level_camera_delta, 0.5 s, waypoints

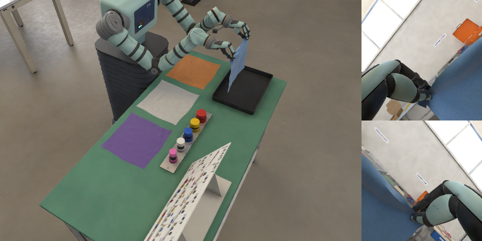R 249 844 1124, 58 75 -32, 65 -67 -36, 0, tips 13 30 105, 18 42 106, 3 41 106. L 341 844 1293, 59 74 -33, -64 67 36, 0, tips 12 -32 106, 19 -42 105, 3 -40 107. Base. Camera 1103, 0 76 65, 100 0 0

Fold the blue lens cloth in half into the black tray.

R500500500500500500501t501513496i499492497m501496498 L500500500500500500501t501486495i498508497m501506497 B500500500
